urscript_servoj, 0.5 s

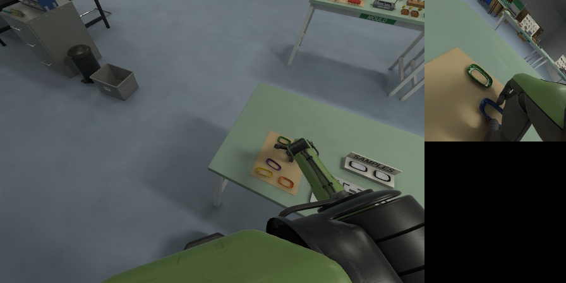R joints -1 34 70 -51 52, 408 -519 1, -11 -10 -99, 65 -76 0, 18, tips 17 24 106, 17 70 107, 6 44 72, -10 40 63. Torso joints 825. Base. Camera 117 -21 784, 52 -16 -84, -29 -96 0
servoj([-0.0135, 0.5952, 1.2179, -0.8960, 0.9138])
rq_move(209)
set_thumb([0.017, 0.024, 0.106])
set_index([0.017, 0.070, 0.107])
set_middle([0.006, 0.044, 0.072])
set_ring([-0.010, 0.040, 0.063])
set_torso([0.825])
set_base([0.000, 0.000, 0.0000])

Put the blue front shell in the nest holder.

servoj([-0.0760, 0.6416, 1.3239, -0.9399, 0.9691])
rq_move(249)
set_thumb([0.017, 0.028, 0.105])
set_index([0.017, 0.066, 0.106])
set_middle([0.006, 0.044, 0.066])
set_ring([-0.010, 0.041, 0.058])
set_base([0.000, 0.000, -0.0001])
